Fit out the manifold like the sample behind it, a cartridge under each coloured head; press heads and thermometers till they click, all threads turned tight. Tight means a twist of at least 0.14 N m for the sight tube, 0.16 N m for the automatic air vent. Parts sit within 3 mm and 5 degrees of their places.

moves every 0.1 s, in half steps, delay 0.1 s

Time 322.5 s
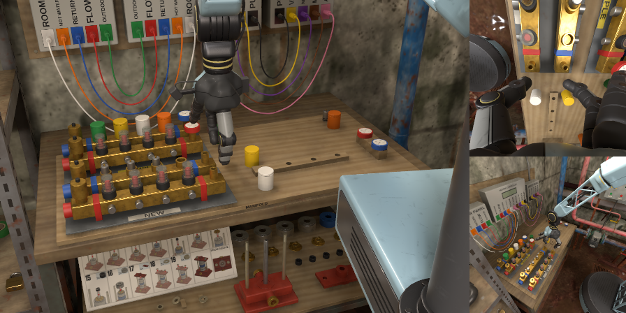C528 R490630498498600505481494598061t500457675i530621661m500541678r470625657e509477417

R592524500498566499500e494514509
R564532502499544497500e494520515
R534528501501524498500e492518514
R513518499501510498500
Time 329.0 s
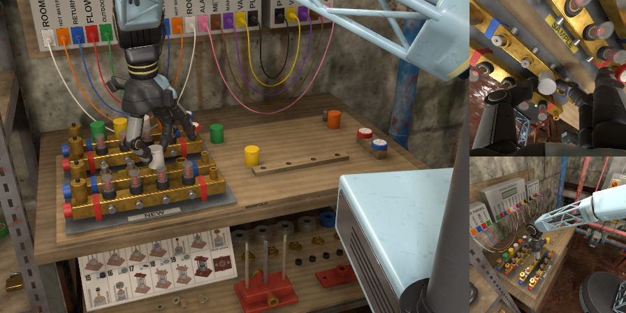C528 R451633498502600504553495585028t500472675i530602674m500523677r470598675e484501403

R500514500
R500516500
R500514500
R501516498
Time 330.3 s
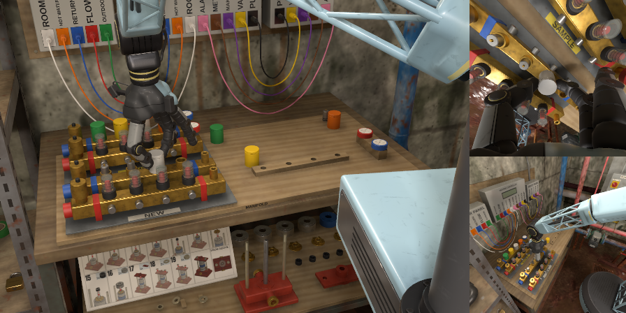C528 R451636498502600504553495585027t500472674i530602674m500523677r470598675e483503404

R500494500e501498498
R500492500e500498500
Re500496500
R500494500
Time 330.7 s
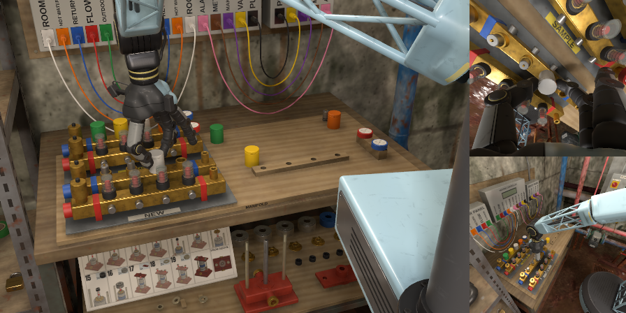C528 R451635498502600504553495585028t500472675i530602674m500523677r470598675e483503403

hold
Rt500525490i500505497m500461481r500499500
R500496500t500509497i500502499m500486495
R500500500t500499500i500501500m500500501r500501500
Rm500501500r500501500
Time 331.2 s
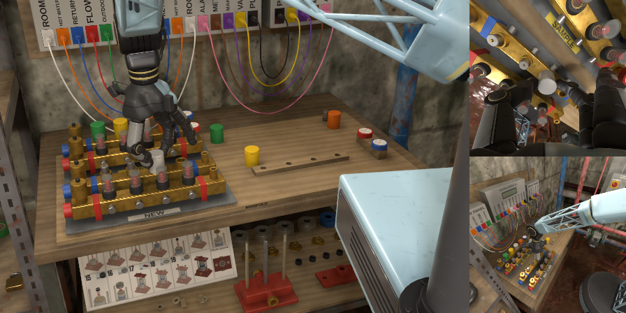C528 R451635498502600505553495585028t500472675i530603674m500524677r470597676e483503403

hold
R500500500t500500499i500499501m500500499
R500496500t500497500i500503498m500503500r500505497
R500488500t500494500i500510494m500506500r500512493
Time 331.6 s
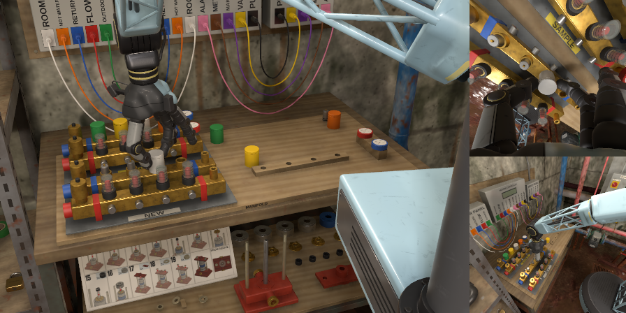C528 R451635498502600505553495585033t500470675i530603674m500526678r470598676e483503403

R502478501t500493501i500513491m500507500r500515491
R507464503t500496501i500518487m500504500r500516490
R515456510501494498500t500499501i500512491r500513490
R535468527501484498500t500501500i500506495r500511491
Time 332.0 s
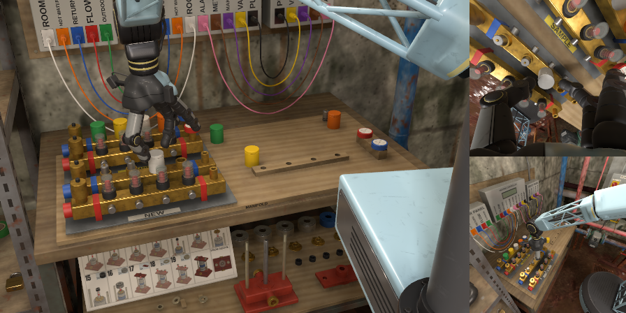C528 R452629498502600505553495585045t500464675i530615665m500532678r470615665e484500403

R558488544498472499500i500505495r500508493
R582500565498456499500t500501500i500506495
R598500580500444500500e556478576
R601498581500436500500e563480579
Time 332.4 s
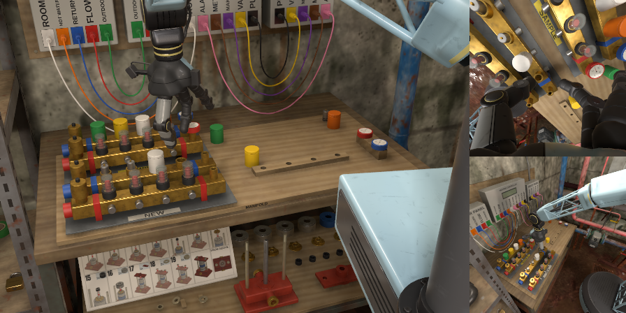C528 R466627510502600505528495596044t500465676i530623659m500532678r470624658e491495411

R596498577500432500500i500501499e570482579
R595498576500430500500e574484579
R595500574500430500500e576490580
R596500577500428500500e581494577
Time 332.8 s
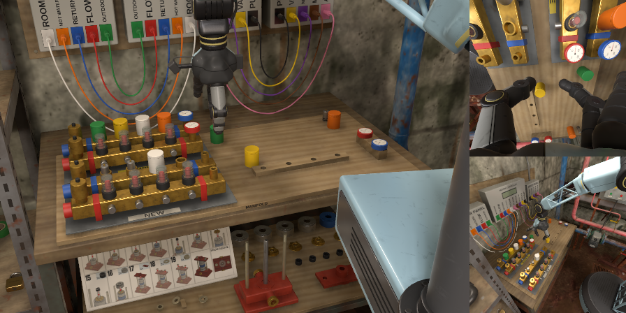C528 R487626527499600505476495597044t500465676i530624657m500532678r470624657e506491429

R598500578500428500500e584500576
R598498580500426500500e586506575
R598500580500426500500e590512572
R599500580499426502500e591520568
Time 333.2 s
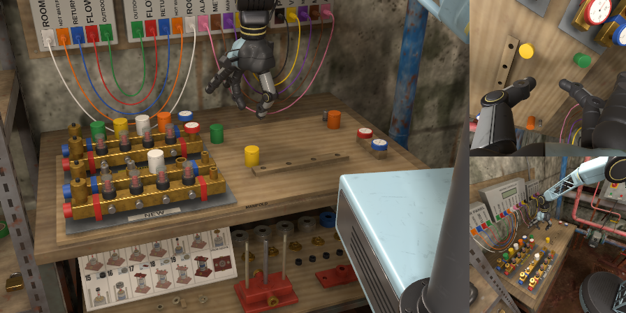C528 R508626544496600503428495569044t500465676i530625657m500532678r470624657e524491446

R603500582501426503500
R606500585502428501500
R609500588500438500500
R607502588500450500500
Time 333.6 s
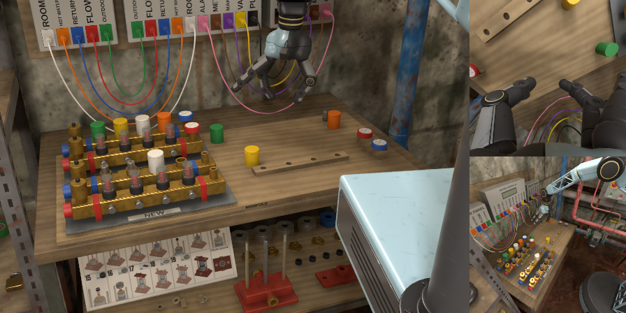C528 R530626563494600501402494521044t500465676i530625657m500532678r470624657e545497461

R605512587502466501500
R601522581502480501500
R587544569e553594545
R565560554502498501500e537594536
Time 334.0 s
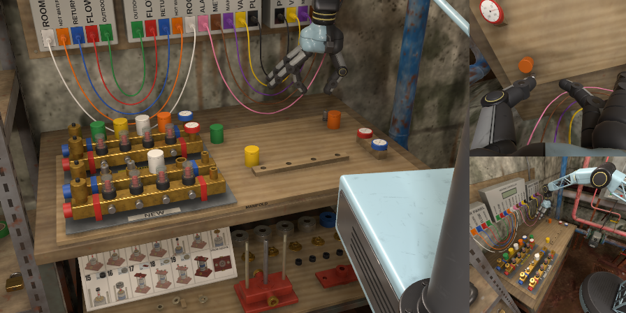C528 R553630581494600499400494498044t500465676i530625657m500532678r470624657e563513474

R537552532
R519532516
R505512504
hold
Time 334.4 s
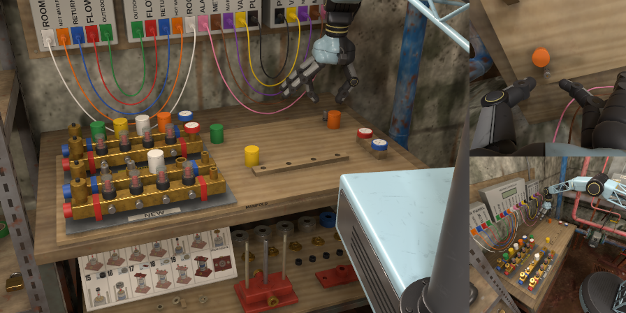C528 R560639588494600500400494498044t500465676i530625657m500532678r470624657e569529479

hold
hold
hold
R500500500
hold
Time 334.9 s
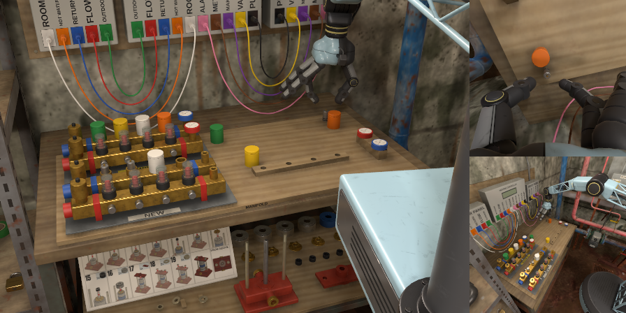C528 R560639588494600500400494498044t500465676i530625657m500532678r470624657e569529479

R500504500t500503500m500497500
R500512500498500499500t500504500m500496500
R500520500t500504500m500496500
R500530500t500504500m500496500
R500534500t500504500m500496500
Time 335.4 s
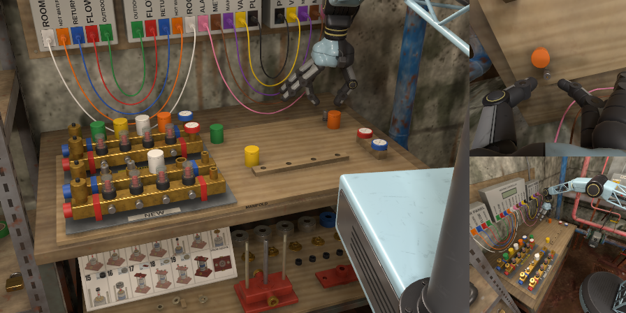C528 R560641588494600499400494498039t500468676i530625657m500530678r470624657e569532480

R500530500t500504500m500496500
R500524500t500504500m500496500
R500516500t500504500m500496500
R500508500t500504500m500496500
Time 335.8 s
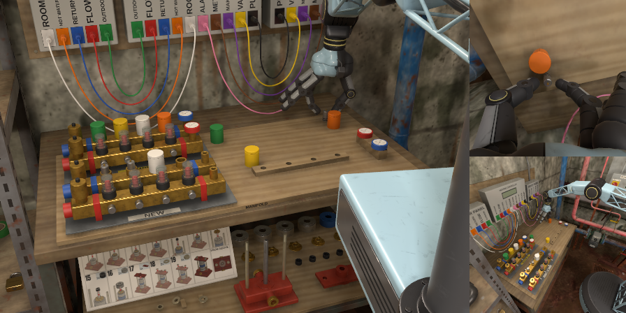C528 R560648588494600499400494498029t500472675i530625657m500525678r470624657e569537481

Rt500504500m500496500
Rt500504500m500496500
Rt500504500m500496500
Rt500504500m500496500
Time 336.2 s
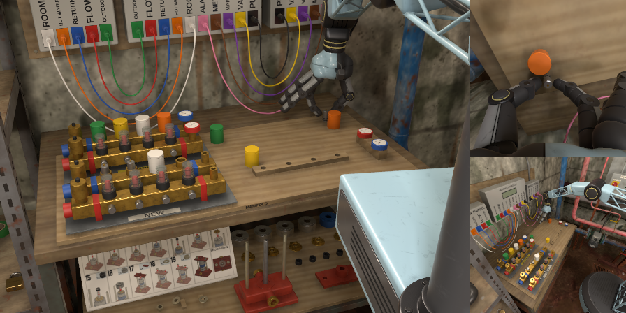C528 R560650588494600499400494498020t500477675i530625657m500520678r470624657e569537481

Rt500504500m500496500
Rt500504500m500496500
Rt500501500m500497499
Rt500504498i500496504m500492496r500496503
Rt500507497i500493506m500487494r500493506
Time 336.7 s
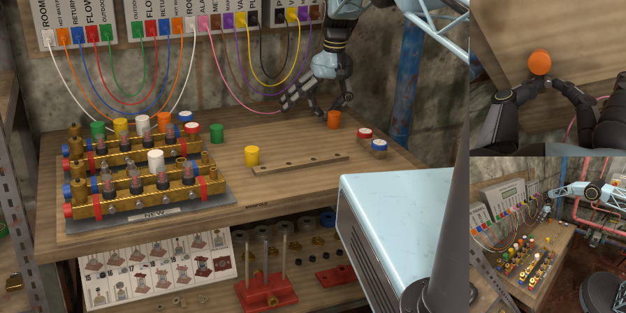C528 R560649588494600499400494498014t500480676i530625657m500517678r470624657e569537481

Rt500508496i500493506m500487494r500492506
Rt500509497i500492506r500492506
Ri500492506m500487495r500492506
Ri500492506r500492505
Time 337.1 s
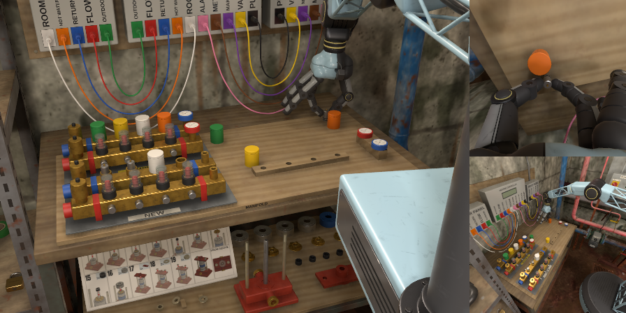C528 R560650588494600499400494498012t500481675i530616664m500516677r470615664e569537481

Ri500492505r500492505
Ri500492505r500492505
Ri500493504r500492505
Ri500492504r500492505
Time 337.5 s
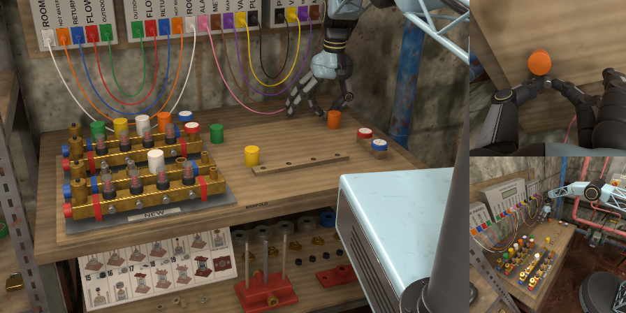C528 R560650588494600499400494498012t500481675i530606671m500516677r470606671e569537481

R500496500r500491504
R500488500i500494503r500493503
R492468493501500498500i500494503r500495502
R480442481501502498500
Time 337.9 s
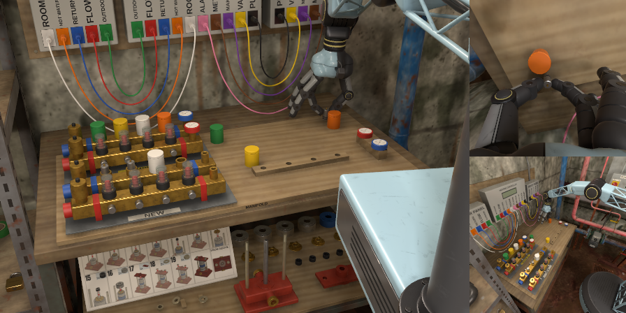C528 R560648587494600499400494498012t500481675i530599674m500516677r470596675e569536481

R460422465500504500500e459408473
R442418447500506500500e445392461
R424430431500510500500e437392453
R409452419498512499500
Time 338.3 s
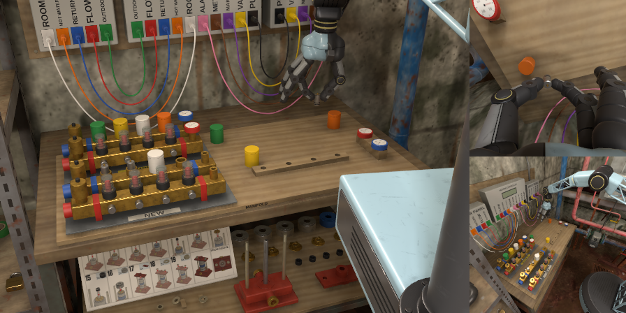C528 R550632578494600501400494502012t500481675i530595676m500516677r470595676e561517475

R402476412498512499500
R398492410498512499500
R398498410498512499500
R400500411498512499500e433458446
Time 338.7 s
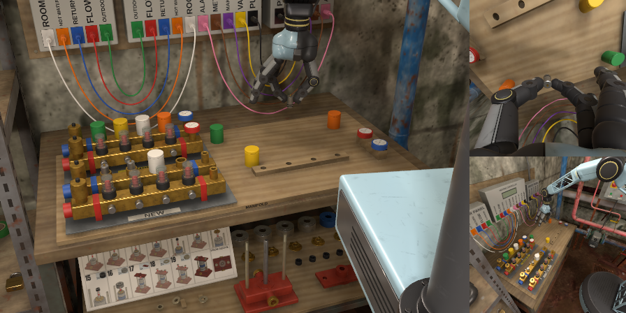C528 R528627559495600501401495511012t500481675i530595676m500516677r470595676e547498463

R400500411497512501500e434462444
R400498411497512501500
R400498411500512500500
R400500411500512500500
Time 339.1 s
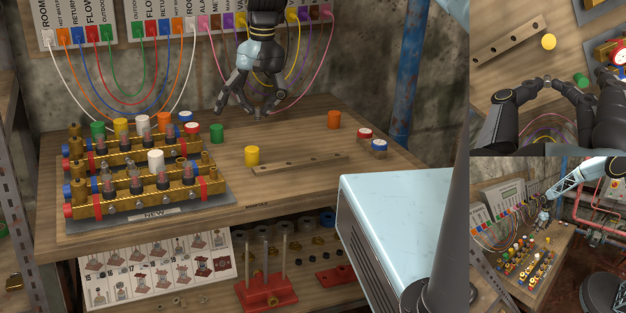C528 R509627542495600501402494520012t500481675i530595676m500516677r470595676e533489450

R398500410498512499500
R400500411498512499500e438486439
R402500412498512499500e440488435
R404498412499512502500e445490437
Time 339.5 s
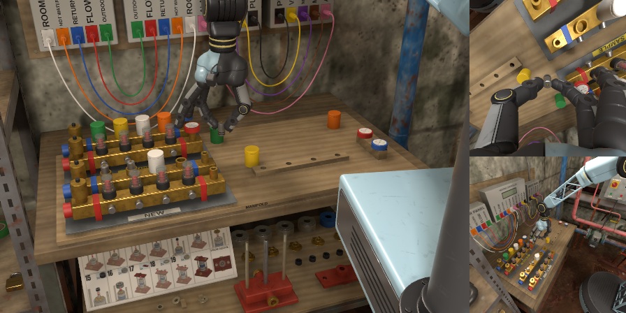C528 R484628519495600501405495530011t500481675i530595676m500516677r470595676e520484437

R413502420499510502500e453494445
R428506437500508500500
R450514457498506499500
R473520476m500488496
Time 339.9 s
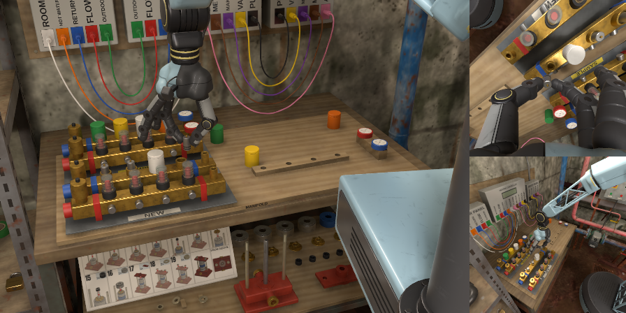C528 R467629504495600502407495537011t500481675i530595676m500516677r470595676e509483425

R491518490500502500500
hold
R501500498
hold
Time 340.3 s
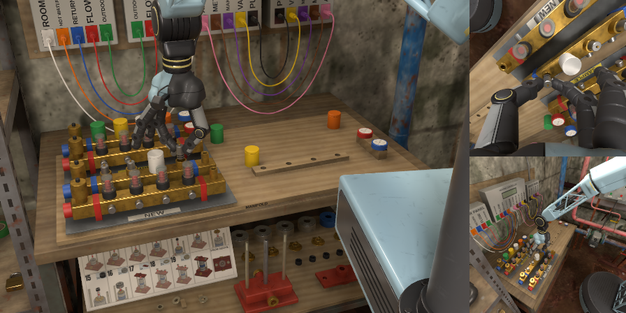C528 R465632501496600502408495538012t500481675i530595676m500516678r470595676e506485423

hold
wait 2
R501502503
R500504504501500503500
R500508504
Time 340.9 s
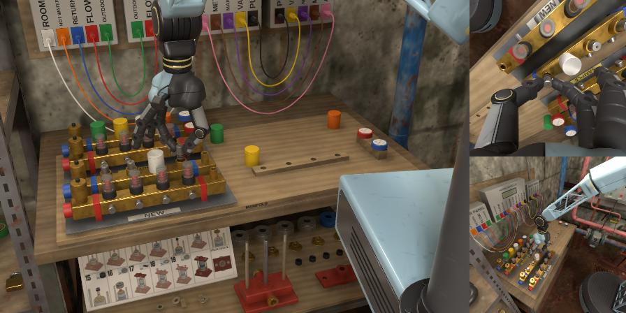C528 R465632501495600502408495538012t500481675i530595676m500516678r470595676e506485423

R502510501
R500510500
R500510500
R500510500
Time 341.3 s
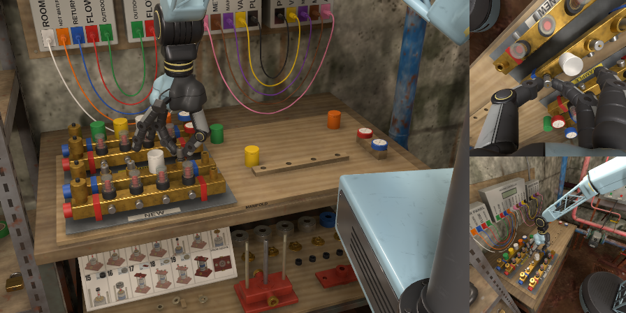C528 R465634502494600502408494538012t500481675i530595676m500516678r470595676e507486425

R500512500
R500512500
R502510501
hold
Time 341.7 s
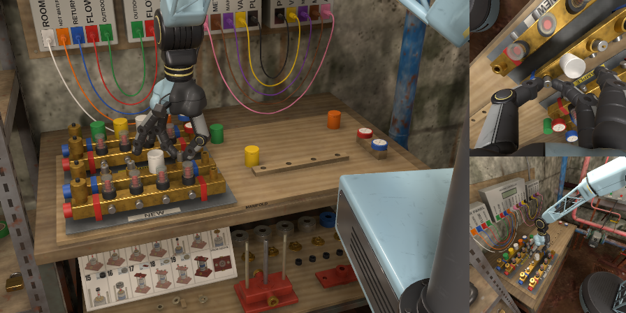C528 R465636502494600502408494538012t500481675i530595676m500516678r470595676e506488425

R500502500
hold
hold
R500500500
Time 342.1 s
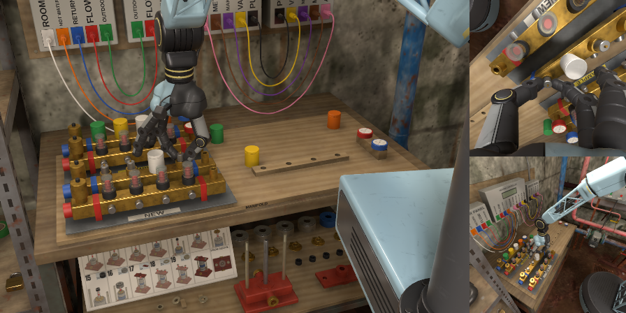C528 R465637502494600502408494538012t500481675i530595676m500516678r470595676e506488426

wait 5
Rt500505498m500493497
R500498500t500501500m500499500
Rt500499500m500501500
hold
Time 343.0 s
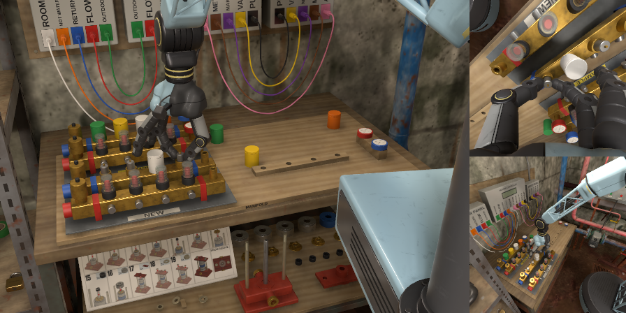C528 R465637502494600502408494538013t500481675i530595676m500517678r470595676e506488426

Rt500499500m500500499
R502496501t500498500m500501500
R502488501t500495500m500504500
R504476501t500491500i500514492m500509500r500514493
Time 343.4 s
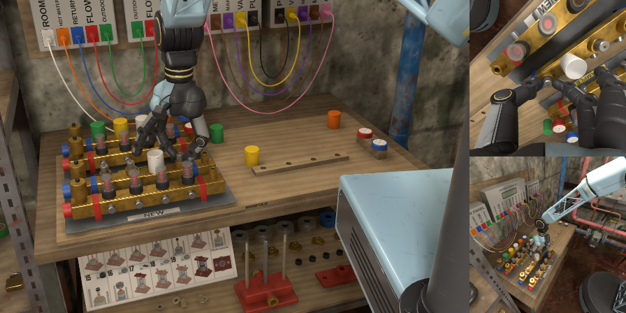C528 R465637502494600502408494538016t500479676i530595676m500518678r470595676e506488426

R515464510t500489500i500519489m500511500r500517491
R534456524t500488500i500520488m500512500r500517490
R560468543t500487500i500517488m500512500r500516489
R582486558498500499500t500487500i500512491m500512500r500513490
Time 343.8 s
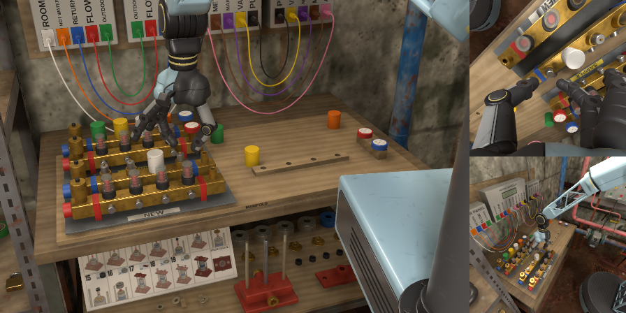C528 R468630505494600502408494538036t500469676i530612667m500529678r470610668e510483425

R598498573t500491500r500510492e543504549
R606500581i500504497r500506495
R610500580
R614500582
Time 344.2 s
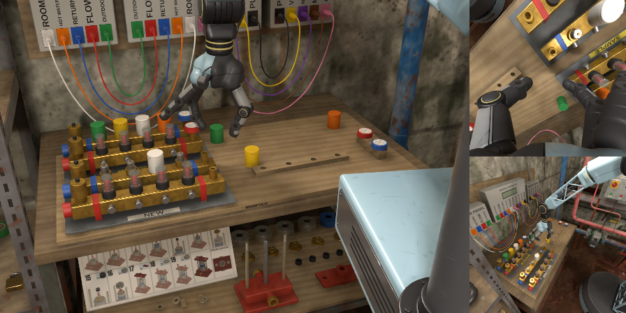C528 R488628520494600501408494538059t500458676i530624658m500540678r470623658e520483435

R612500581i500501499e555516552
R612500581
R609500582i500502498
R611500583
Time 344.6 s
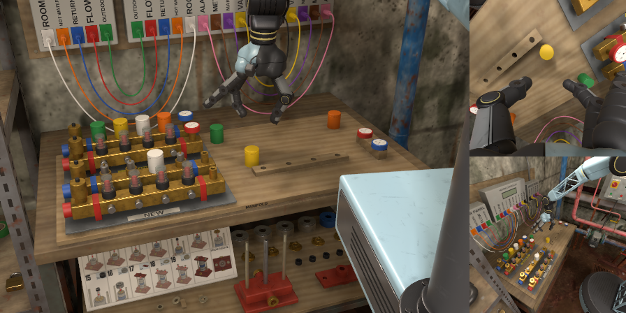C528 R509628536494600501408494538060t500457676i530623659m500541678r470625657e532487448

R612500581
R610498580e554536547
R610500580
R608502580
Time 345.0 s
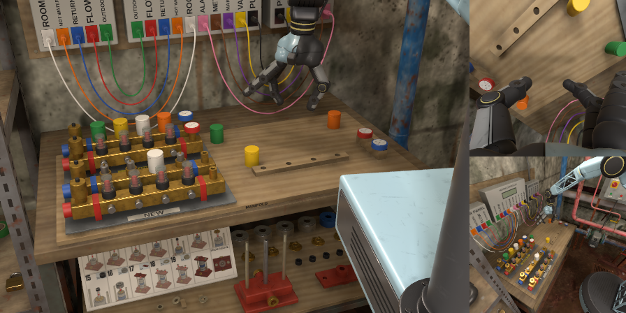C528 R537628556494600501408494538060t500457676i530623659m500541678r470625657e546494460

R604504574
R591508564
R564526549
R541544531i500503497
